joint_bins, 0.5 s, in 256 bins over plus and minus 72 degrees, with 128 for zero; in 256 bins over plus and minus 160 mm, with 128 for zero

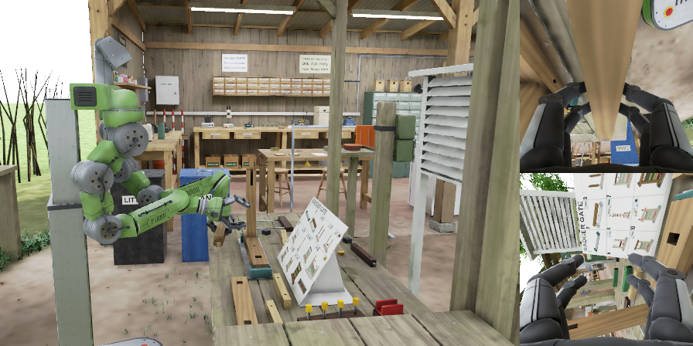R joints -23 -46 42 106 109 52 43, 510 -175 917, 95 -24 -22, -22 4 -98, 63, tips 18 -40 146, 18 40 146, -18 40 147, -18 -40 146. L joints -30 5 28 78 97 150 115, 489 60 786, 12 31 -94, -91 41 2, 32, tips 18 22 145, 18 -26 146, -18 -26 146, -18 23 145. Torso joints 644. Base. Camera -41 -1638 1364, 38 91 -18, 92 -39 1

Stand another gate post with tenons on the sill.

101 135 98 141 85 144 193 129 128 128 128 128 128 128 128 128 128 128 128 128 126 132 185 65 136 151 100 36 128 128 128 128 128 128 128 128 128 128 128 129 133 128 128 128
